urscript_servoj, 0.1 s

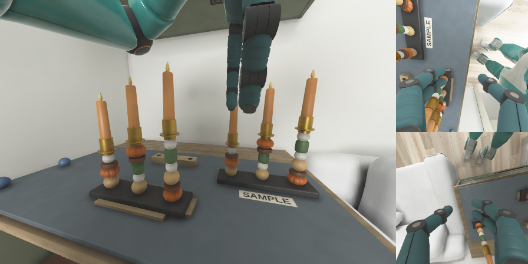R joints 127 57 -78 110 -63 91 150, 391 -70 294, 1 -1 -100, -36 93 -1, 34, tips 0 -26 146, 12 25 147, -12 25 147. L joints 102 66 -51 132 -67 102 -53, 320 144 254, 0 1 -100, -83 -56 0, 59, tips 0 39 146, 12 -38 147, -12 -38 147. Torso joints 447. Base. Head 46 11. Camera 170 66 244, 68 70 -19, 72 -70 0
servoj([2.2183, 0.9873, -1.3614, 1.9191, -1.0994, 1.5946, 2.6215]) # right
rq_move(186) # right
set_thumb([0.000, -0.026, 0.146]) # right
set_index([0.012, 0.025, 0.147]) # right
set_middle([-0.012, 0.025, 0.147]) # right
servoj([1.7794, 1.1506, -0.8916, 2.3053, -1.1697, 1.7742, -0.9193]) # left
rq_move(135) # left
set_thumb([0.000, 0.039, 0.146]) # left
set_index([0.012, -0.038, 0.147]) # left
set_middle([-0.012, -0.038, 0.147]) # left
set_torso([0.447])
set_base([0.000, 0.000, 0.0000])
set_head([0.8002, 0.1931])

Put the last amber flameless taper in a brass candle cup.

servoj([2.2180, 0.9881, -1.3612, 1.9199, -1.0994, 1.5940, 2.6213]) # right
set_thumb([0.000, -0.026, 0.145]) # right
set_middle([-0.012, 0.025, 0.146]) # right
servoj([1.7810, 1.1390, -0.8938, 2.3051, -1.1733, 1.7683, -0.9091]) # left
rq_move(134) # left
set_base([0.000, 0.000, -0.0001])
